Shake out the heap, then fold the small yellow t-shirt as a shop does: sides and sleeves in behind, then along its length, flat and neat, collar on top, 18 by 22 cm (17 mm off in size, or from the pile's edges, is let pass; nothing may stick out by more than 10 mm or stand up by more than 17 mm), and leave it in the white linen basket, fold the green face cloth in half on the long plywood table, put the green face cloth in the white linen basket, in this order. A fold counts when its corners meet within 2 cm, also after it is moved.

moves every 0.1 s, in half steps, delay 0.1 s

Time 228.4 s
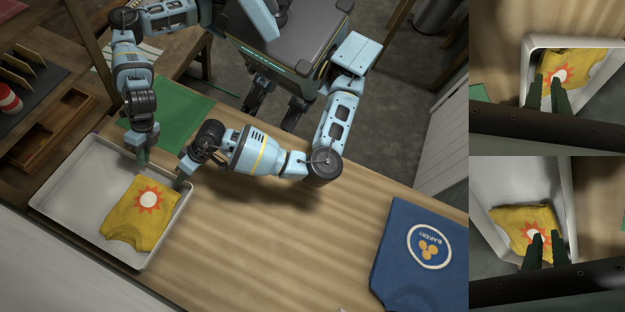C562 R434722362489590457543543579015e420674460 L467722347456587477457457420015e565686343

L500496502502500498500
hold
hold
hold
R498500498500500500497 L498502498500500500497
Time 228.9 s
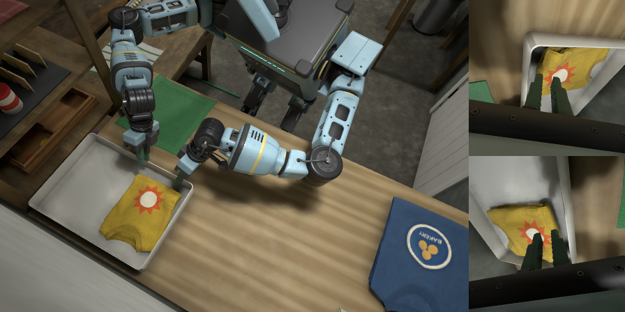C562 R434721363490591459544541580015e420673459 L467720348457588479456459420015e565685343

R483502487496500502500 L489508486502500498500
R469506471492500502500 L481514473504500496500
R458508460492500504500 L474518461506500496500
R452508456492500504496 L472520459506500496496
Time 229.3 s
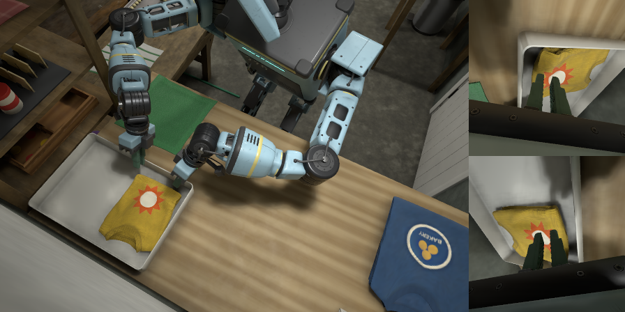C562 R430722359488589457543544579012e420674459 L464722344459589480456462419012e563685344

R452510454490500504500 L472522461504500498500
R450512452490500504500 L474522467504498498500
R454510454490500504500 L479522473504498496500
R456512456490500504500e517508471 L483522477504500496495
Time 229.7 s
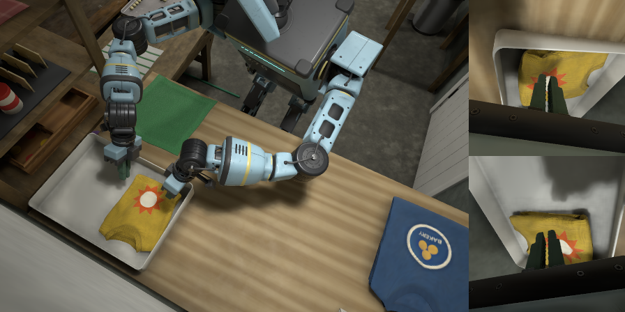C562 R419725349486586451541550576006e423678454 L458727336461591484455466417006e557687347

R460514460492500506500 L487522479
R464514460492500504494 L489522482502500498500
R468520461492500504500 L491524486502498496500
R468522461492502504500 L494524494504498496500
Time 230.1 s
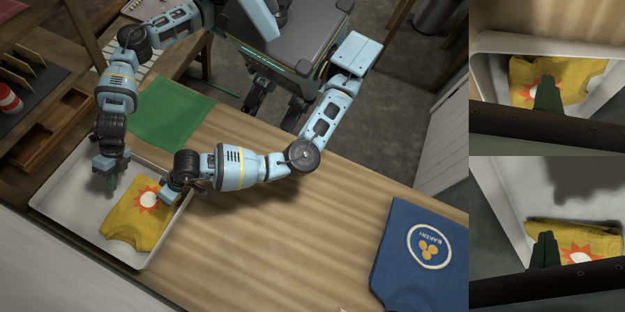C562 R411728341483583447540555573000e427680447 L456732332464592486454469417000e552688350

R470524463494502504500 L500526500
R474524467494500504500 L504524508
R481524473492500504500 L507522512
R485522481492500502500 L507520514
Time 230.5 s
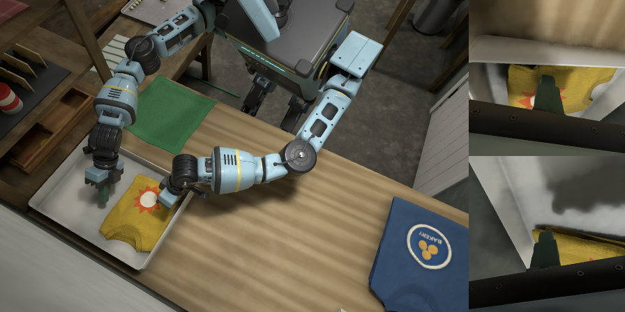C562 R405733334481580443538559571000e433685440 L456737332465593487455471416000e550690352

R491522488 L507518512
R496522494 L504514508e508502496
R498524496 L504512506
R498522496 L504510506
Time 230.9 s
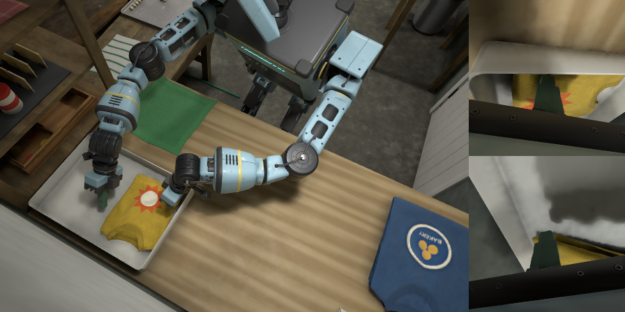C562 R403739332480578441538561569000e437688437 L457741334465593486455471416000e552692351

R500518496 L502508506
R500518498 L502506504
R500516498
R500510498 L500504500
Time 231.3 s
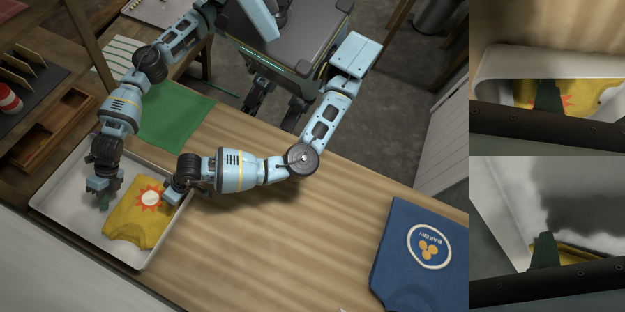C562 R403743331480578441538561569000e439691436 L457742335465593487455471416000e553693350

R502504496
R506500496
R510500496
R512500493
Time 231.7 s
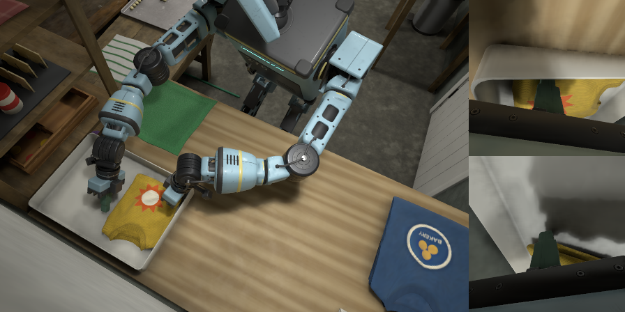C562 R404744330480578441538561569000e440691435 L457742335465593487455471416000e553693350

R514500493
R514500493
R510500494
R508500496
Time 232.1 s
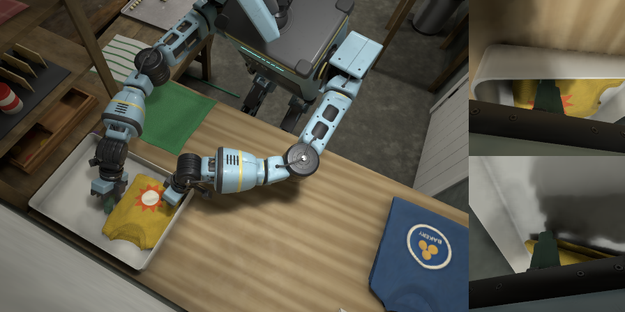C562 R407744329480578441538562569000e441691434 L457742335465593487455471416000e553693350

R500498500 L500500500
R492496504 L498496500
R492488506 L498490500
R496482506 L496484498
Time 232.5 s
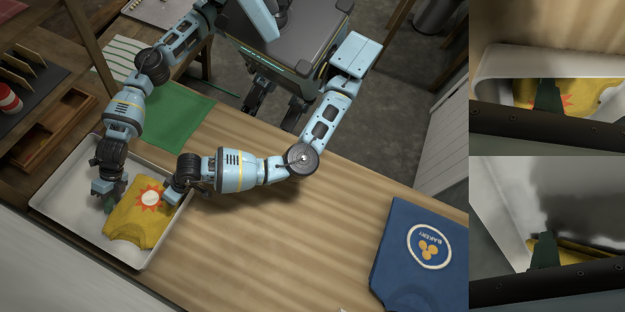C562 R406743329480578441538561569000e441691434 L457741335465593487455471416000e553693350

R500474506 L496482498
R502472508e483478513 L496482496498500500500
R508474510502500498500 L492482490492500500500
R517478511504498496500 L483482487488498503500
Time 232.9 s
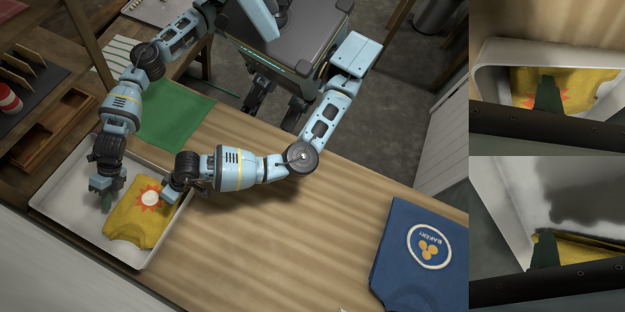C562 R406737330480578441538562569000e437688437 L456738334465593485455470416000e552691350

R525484513506498496500 L477482481484498503500
R529482513504498496500 L475480475482498503500
R529486513504498494500 L475482477482498503500
R525490511506498494500 L479486481484498503500
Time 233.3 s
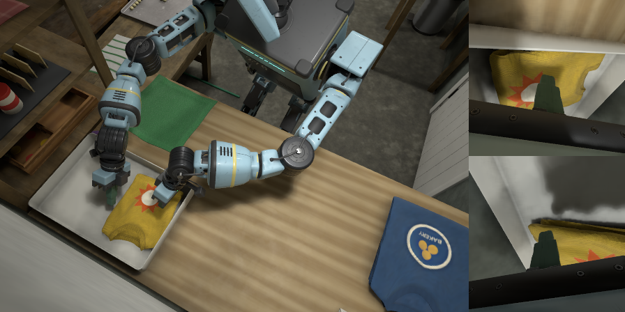C562 R412733333483581443539558571000e434685440 L451734330464590474456459420000e548688352

R514494507 L487492489
L496498494
R500500500
hold
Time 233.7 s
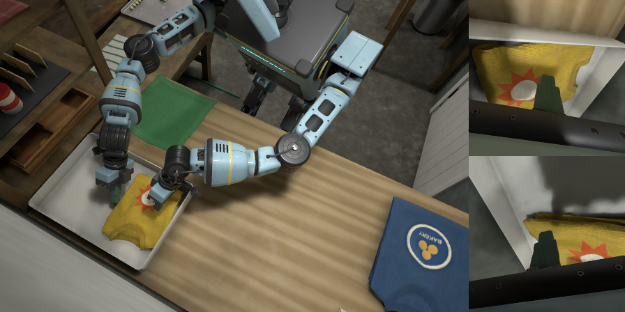C562 R414732334485582445540556573000e433684441 L449732328463588469457455422000e546687354

hold
hold
R514510497 L492510490494498500500
R526522497 L483520481488498503500
R528528497502500498500 L481524481484498503500
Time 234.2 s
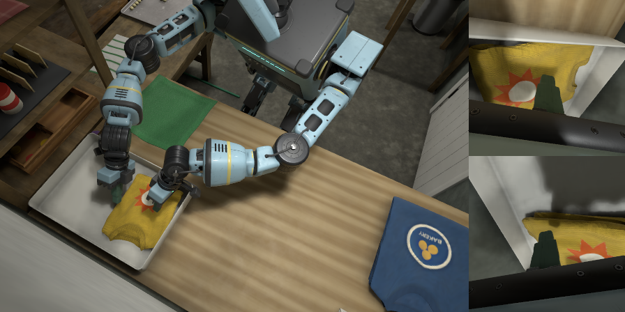C562 R416733334486582445540556573000e433684440 L448734327463587467458452423000e545687355

R524528499 L483522483486498503500
R516524499 L490520490492498502500
R506522500 L498520494
R502518498 L500518498
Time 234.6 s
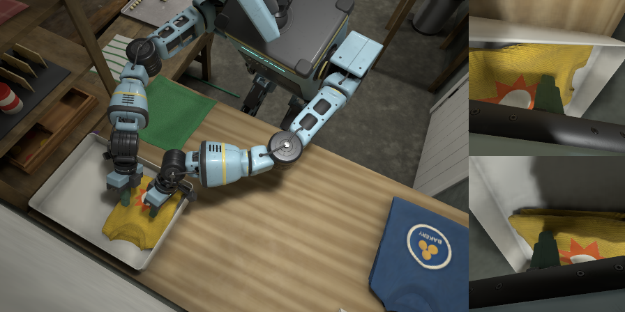C562 R420739333486583446540555573000e434687440 L445738324462583459460446426000e542690358

R502516498 L498516498
R502512500 L498512498
R500508500 L500508498
R500504496 L500504496498500500500
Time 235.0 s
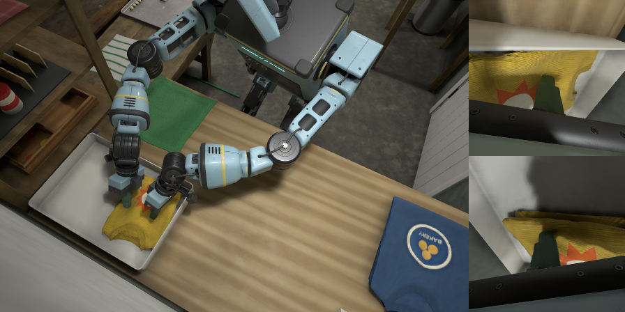C562 R421742333486583445540555573000e435689439 L445741323462583459460446426000e541691358

R500502492 L498502492
R499500488498500502500 L495502486498500500500
R495500486496500502500 L493502482496500502500
R493502482 L493502478
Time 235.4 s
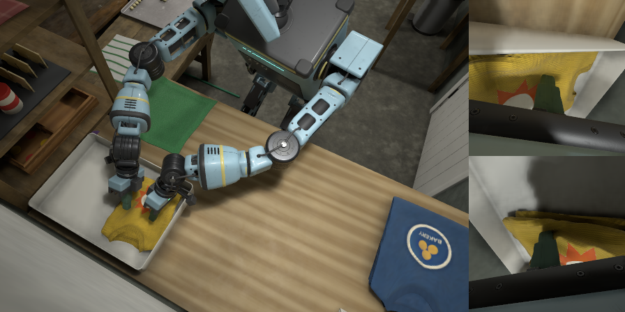C562 R420742331485582445540556573000e436689438 L444741321462582458460444427000e541692359

R493500480498500502500 L493502476498500502500
R493500478496500502500 L491502476498500502500
R493500478 L491502476496500500500
R493500480498500502500 L491502478496500500500
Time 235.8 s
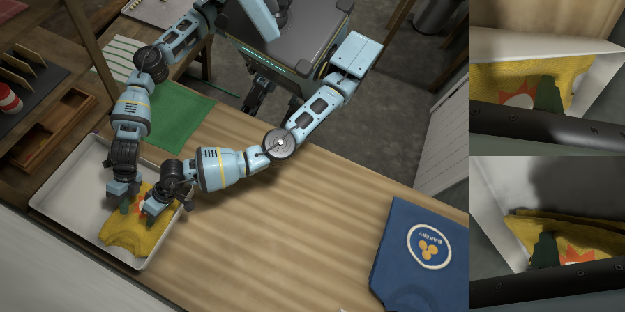C562 R419742327485581443539558572000e440690435 L442741316460581457461442428000e538692361

R495500484496500502500 L493502482496500502500
R495502488 L497502486
R496502492498500502500 L498502490498500502500
R498500494
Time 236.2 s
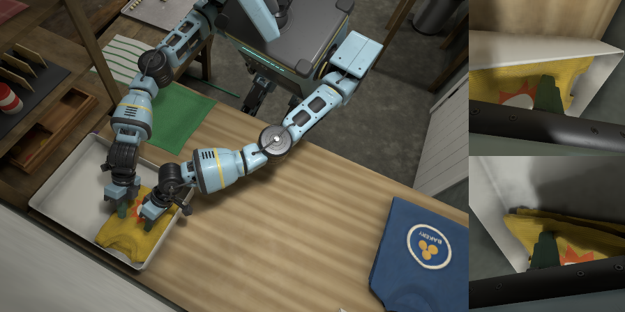C562 R418742324484580442539560570000e444690431 L441741313459579455462440429000e536692364

R500500498
R500496500 L498500500
R498494500 L500496500
R500490500 L500490500
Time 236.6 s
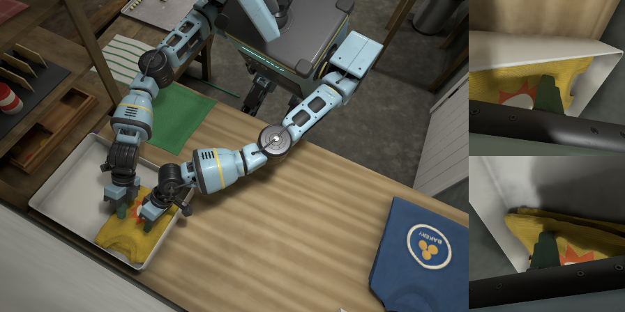C562 R418742324483579441538560570000e444690431 L441741313459579454462440430000e536692364

R502484502 L500484500
R500480504 L500480502
R498478504 L502478504
R500476508504500498500e490478504 L504476506504502500500
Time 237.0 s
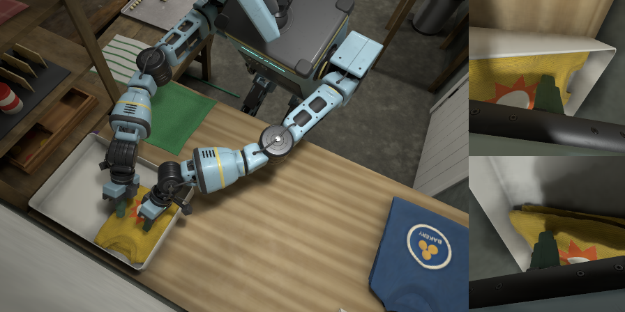C562 R418739325483579441538560570000e443689432 L441738313459579454462440430000e536690363

R505474514508500498500 L510474510508502498500e513480483
R509470524510502498500 L519470515512502497500
R512466534510502496500 L525464523512502499500
R514464541512502495500 L531466529512502499500
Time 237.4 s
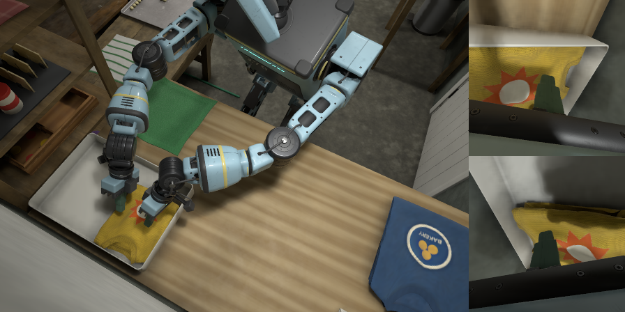C562 R419732328484582446540556573000e440684433 L444732316459582460461445427000e540687359

R518466545512500495500 L534464533512504497500
R520468547510500498500 L535466532512504497500
R520472549512502497500 L538470534512502497500
R526474553516502495500 L540474538514502497500
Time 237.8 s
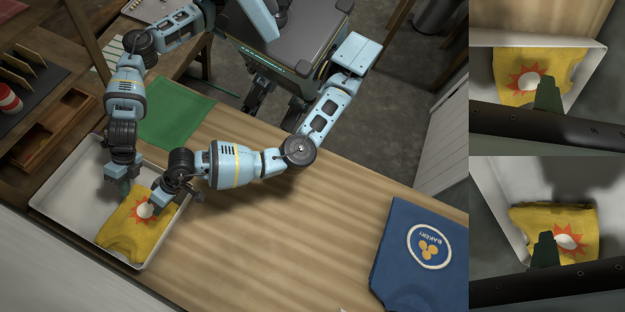C562 R423725338486587452542549577000e433679440 L452724323460586468458451423000e549684352

R533478559518500491500 L542478542514502495500e535486478
R537480568520500491500 L546480548516500493500e537486480
R539482576522500491500e477474533 L550480554516500493500e539488480
R542484578522500491500e479478531 L551482556516502493500
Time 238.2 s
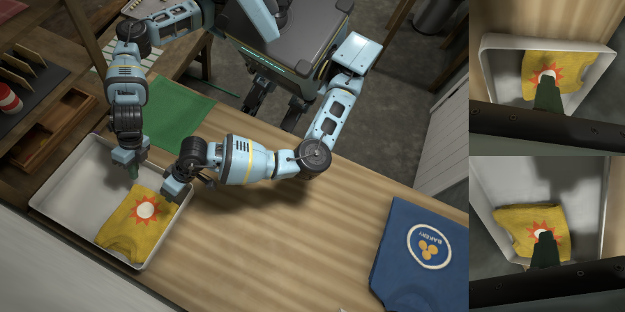C562 R430720351491593464544536582000e428674446 L461719332463590477456461419000e557682347

R541484574520500491500e481480531 L550484554516502493500
R535488564520502493500 L544486546518500493500
R528490553520502493500 L534488537516500493500
R517494529514500493500 L519494521510500496500
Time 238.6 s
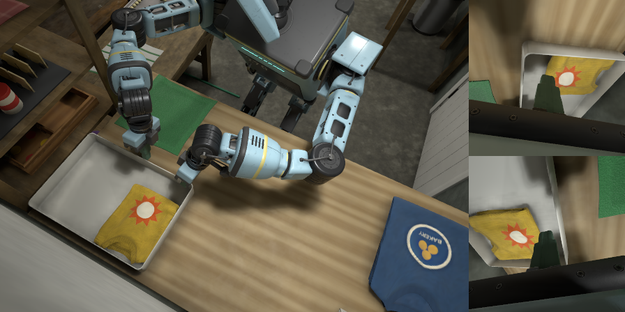C562 R439716366496597477547522586000e424670453 L472716343466593488454473415000e564681343

R504498510 L506498508
hold
hold
hold
hold
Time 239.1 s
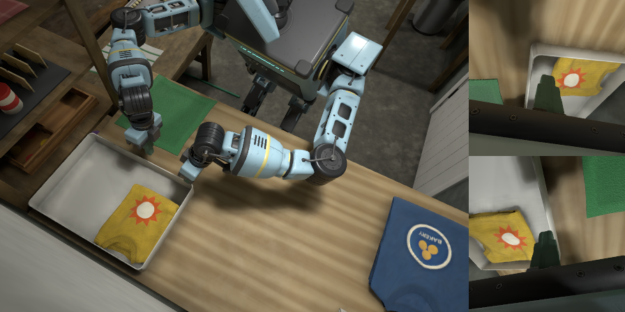C562 R440716368498598481547517586000e424669453 L473715345468594491454476415000e565681343

R502500500
R502502498
hold
R500500500
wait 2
R509502512502514498510 L498502508500516500510
